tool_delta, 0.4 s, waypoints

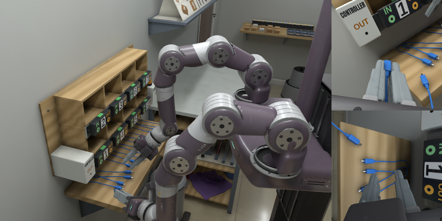R -124 778 959, -69 70 -17, -72 -69 4, 28. L -144 798 803, -76 12 64, 58 57 58, 12. Base. Camera 902, 2 48 88, 100 -3 0

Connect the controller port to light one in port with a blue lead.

R530485518473456586500 L447444478493501467489 B500500500
